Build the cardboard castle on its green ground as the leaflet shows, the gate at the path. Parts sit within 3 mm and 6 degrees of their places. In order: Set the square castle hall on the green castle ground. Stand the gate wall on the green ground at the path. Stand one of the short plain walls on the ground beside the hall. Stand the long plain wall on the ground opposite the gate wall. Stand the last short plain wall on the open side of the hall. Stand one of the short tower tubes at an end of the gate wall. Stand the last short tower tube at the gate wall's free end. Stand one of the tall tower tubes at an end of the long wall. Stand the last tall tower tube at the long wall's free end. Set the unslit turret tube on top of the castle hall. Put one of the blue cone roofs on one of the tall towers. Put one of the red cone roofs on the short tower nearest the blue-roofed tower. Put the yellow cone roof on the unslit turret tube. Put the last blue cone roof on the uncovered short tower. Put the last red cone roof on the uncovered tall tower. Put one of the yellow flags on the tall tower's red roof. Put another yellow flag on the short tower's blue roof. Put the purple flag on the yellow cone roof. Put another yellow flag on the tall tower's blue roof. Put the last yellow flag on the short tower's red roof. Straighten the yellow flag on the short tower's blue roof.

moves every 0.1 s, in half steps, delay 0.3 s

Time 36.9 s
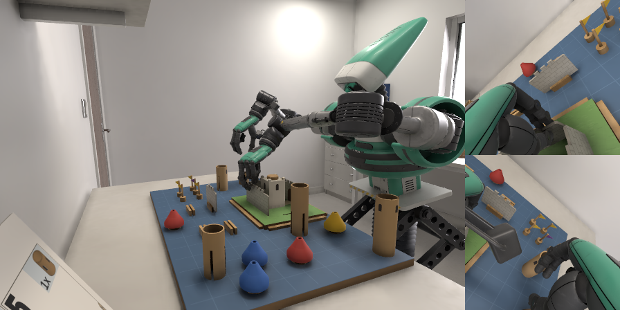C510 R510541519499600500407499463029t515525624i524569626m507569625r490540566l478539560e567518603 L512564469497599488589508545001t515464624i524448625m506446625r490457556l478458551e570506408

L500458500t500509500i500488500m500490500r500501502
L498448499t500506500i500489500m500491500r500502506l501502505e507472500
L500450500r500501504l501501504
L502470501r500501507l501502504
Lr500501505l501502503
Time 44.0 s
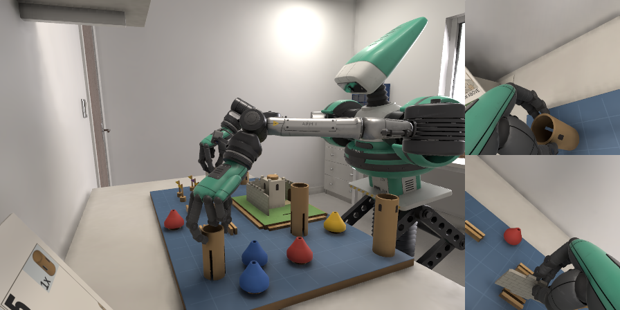C510 R484544463492600496412491453000t514537624i524551625m506553625r490540560l479539555e540518554 L489559377501600500575500566037t515480625i524429625m506429625r490458556l478458551e592512380

R609482458500416497500e498508489
R611498459500416497500e496520478
R608512460497416498500r499501499l500501499e496530468
R603536461497420498500e497540466
R592560465497428498500
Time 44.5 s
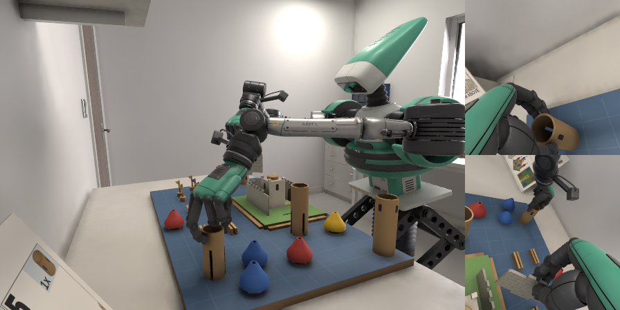C510 R511531453496600494463493407000t514537624i524551625m506553625r490541557l479540552e540517555 L489559377501600500575500566037t515480625i524429625m506429625r490458556l478458551e592512380

R570584474497446498500
R545592483498466499500
R522576494498484499500
R508548499
R502524501
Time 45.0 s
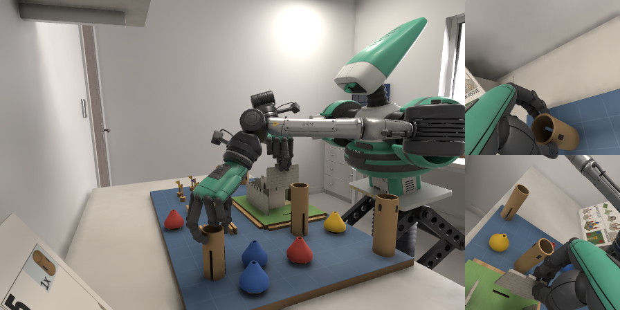C510 R536543444502600491528491404000t514537624i524551625m506553625r490542556l478541551e539528547 L489559377501600500575500566037t515480625i524429625m506429625r490458556l478458551e592512380

R500512500
hold
L500500500
Rt503511497r500501499l500501500
hold
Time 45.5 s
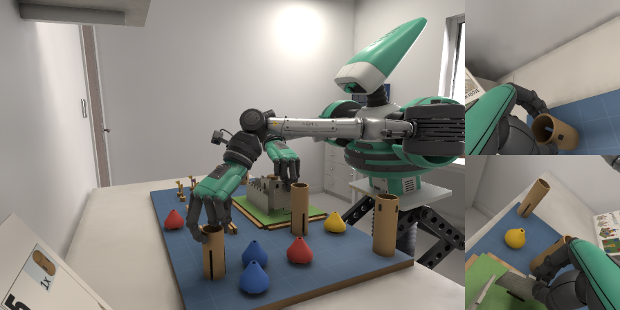C510 R538556443503600491535490407000t514537624i524551625m506553625r490542556l478541551e541535547 L489559377501600500575500566037t515480625i524429625m506429625r490458556l478458551e592512380

hold
R502504501500506500500
R503508500500512500500
R502508501499516502500
R502508501500516503500e499494514
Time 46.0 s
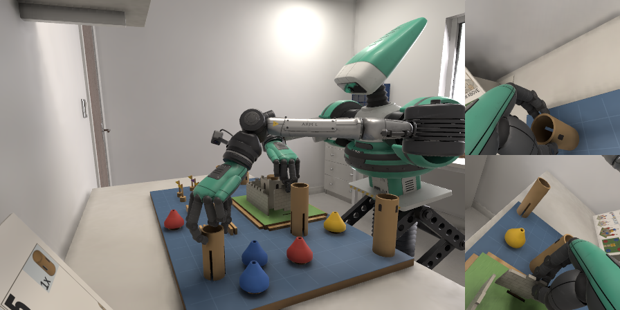C510 R538556443503600491535490407000t515537624i524551625m506553625r490543556l478542551e541535547 L489559377501600500575500566037t515480625i524429625m506429625r490458556l478458551e592512380

R502512501e500496510
R500512500
R500508500500502500500
hold
R500500500500500500500
